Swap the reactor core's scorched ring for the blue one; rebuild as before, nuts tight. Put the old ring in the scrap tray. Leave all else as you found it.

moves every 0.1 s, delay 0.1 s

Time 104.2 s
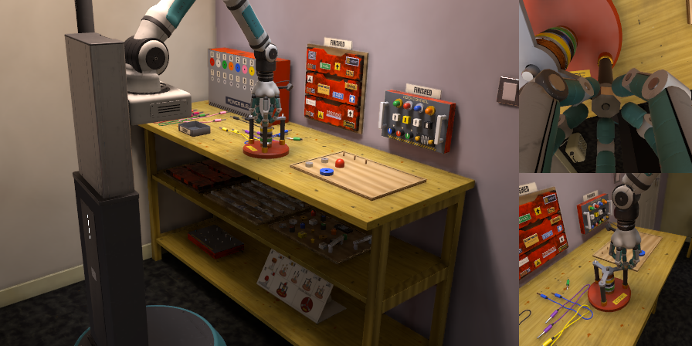C520 R510637769500600500443500418030t500478647i522493647m514519647r486520647l476492647e459499722

R499499498500474500500t500506500i494502500m497496500r503495500l506502500
R499499498500461500500t500501499i499500499r503495499
R499499498500452500500t500504498i496501498r502498499l502501499
R500499498500447501500t500508496i490503495m496493496r505494496l507503496
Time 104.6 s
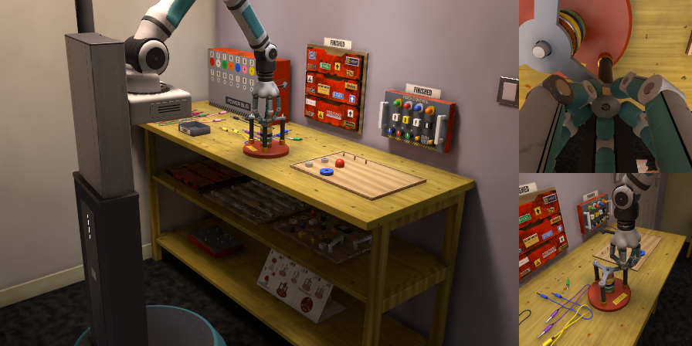C520 R510637769501600500483500401024t500481648i520494648m512517648r488516648l480493648e459499722

R500499499500446501500t500512495i484505493m492489493r508489493l513504493
R500499499500447500500t500514493i482505491m490486491r510486491l516505491
R499499498501447500500r511487491
R500499498501446500500
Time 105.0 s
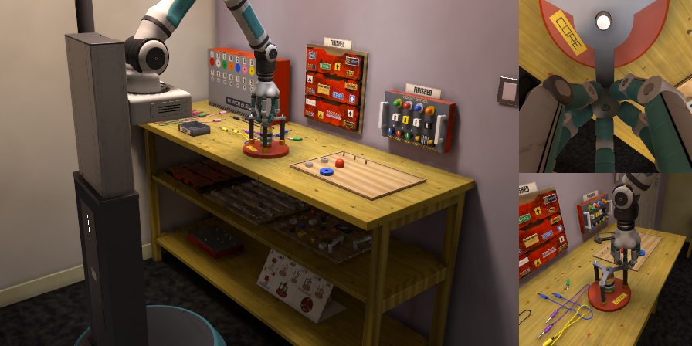C520 R510637769500600500558500418022t500482647i518495647m511516647r488516647l481494647e459500722

R500499498500446500500
R500498498500446500500
R500499499500446500500
R500499499500446500500
